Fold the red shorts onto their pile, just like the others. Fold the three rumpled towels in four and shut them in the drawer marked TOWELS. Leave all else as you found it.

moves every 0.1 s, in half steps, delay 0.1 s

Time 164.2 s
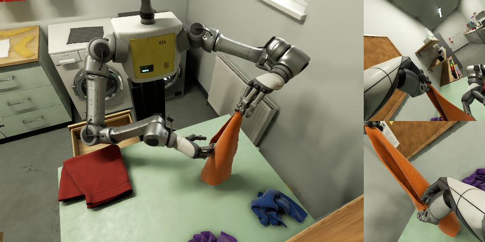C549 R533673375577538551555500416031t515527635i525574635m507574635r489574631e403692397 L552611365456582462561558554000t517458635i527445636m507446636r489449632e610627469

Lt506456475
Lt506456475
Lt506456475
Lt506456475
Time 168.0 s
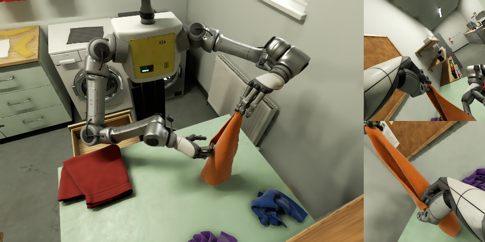C549 R533673375577538551555500416031t515527635i525574635m507574635r489574631e403692397 L552611365456582462561558554000t517458635i527445636m507446636r489449632e610627469

Lt506456475
Lt506456475
Lt506456475
Lt506456475
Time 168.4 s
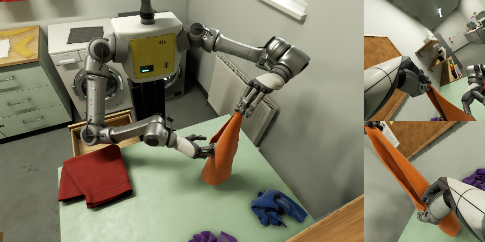C549 R533673375577538551555500416031t515527635i525574635m507574635r489574631e403692397 L552611365456582462561558554000t517458635i527445636m507446636r489449632e610627469

Lt506456475
Lt506456475
Lt506456475
Lt506456475
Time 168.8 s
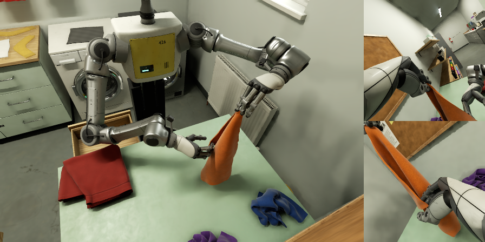C549 R533673375577538551555500416031t515527635i525574635m507574635r489574631e403692397 L552611365456582462561558554000t517458635i527445636m507446636r489449632e610627469

Lt506456475
Lt506456475
Lt506456475
Lt506456475
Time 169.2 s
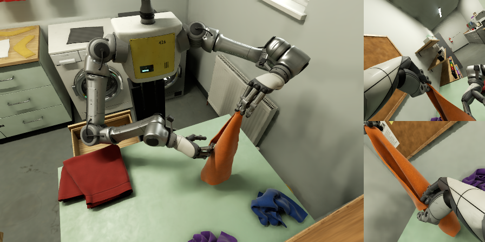C549 R533673375577538551555500416031t515527635i525574635m507574635r489574631e403692397 L552611365456582462561558554000t517458635i527445636m507446636r489449632e610627469

Lt506456475
Lt506456475
Lt506456475
Lt506456475
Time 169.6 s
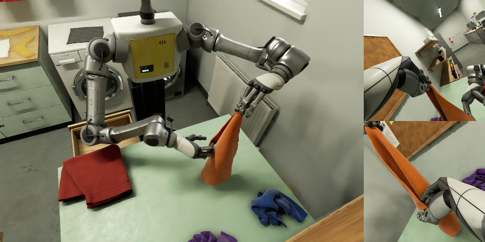C549 R533673375577538551555500416031t515527635i525574635m507574635r489574631e403692397 L552611365456582462561558554000t517458635i527445636m507446636r489449632e610627469

Lt506456475
Lt506456475
Lt506456475
Lt506456475
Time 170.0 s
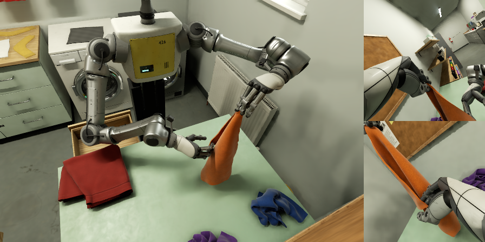C549 R533673375577538551555500416031t515527635i525574635m507574635r489574631e403692397 L552611365456582462561558554000t517458635i527445636m507446636r489449632e610627469

Lt506456475
Lt506456475
Lt506456475
Lt506456475
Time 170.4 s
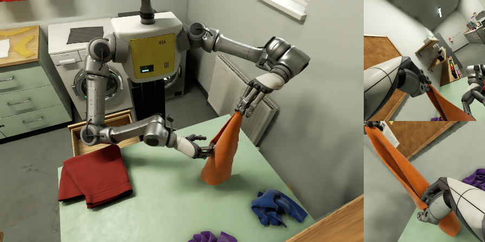C549 R533673375577538551555500416031t515527635i525574635m507574635r489574631e403692397 L552611365456582462561558554000t517458635i527445636m507446636r489449632e610627469

Lt506456475
Lt506456475
Lt506456475
Lt506456475
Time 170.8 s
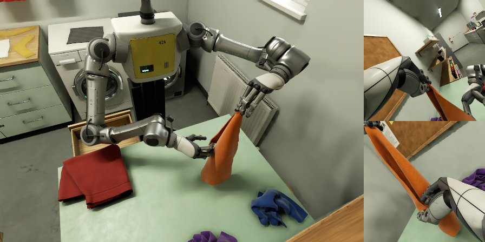C549 R533673375577538551555500416031t515527635i525574635m507574635r489574631e403692397 L552611365456582462561558554000t517458635i527445636m507446636r489449632e610627469

R499498504 Lt506456475
R501498506 Lt506456475
R503498506 Lt506456475
R504500507 Lt506456475
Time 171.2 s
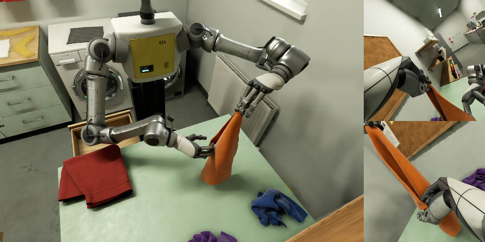C549 R534673376577538551555500416031t515527635i525574635m507574635r489574631e403692398 L552611365456582462561558554000t517458635i527445636m507446636r489449632e610627469

R504500507 Lt506456475
R504500507 Lt506456475
R505498507 Lt506456475
R506498509 Lt506456475
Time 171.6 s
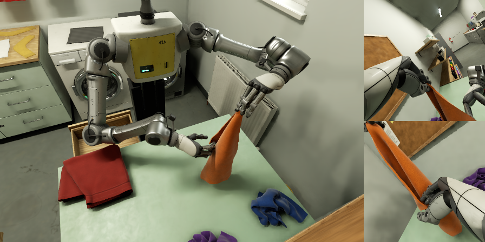C549 R535674377577538551555500416031t515527635i525574635m507574635r489574631e405693398 L552611365456582462561558554000t517458635i527445636m507446636r489449632e610627469

R505498507 Lt506456475
R504498507 Lt506456475
R501498506 Lt506456475
Lt506456475
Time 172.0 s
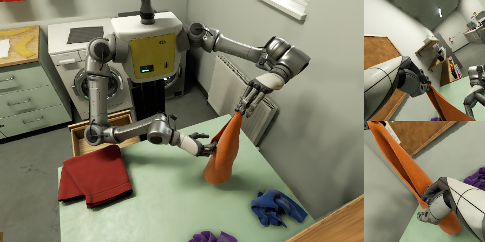C549 R537674378577538551555500416031t515527635i525574635m507574635r489574631e407694399 L552611365456582462561558554000t517458635i527445636m507446636r489449632e610627469

R498498502 Lt506456475
Lt506456475
Lt506456475
Lt506456475
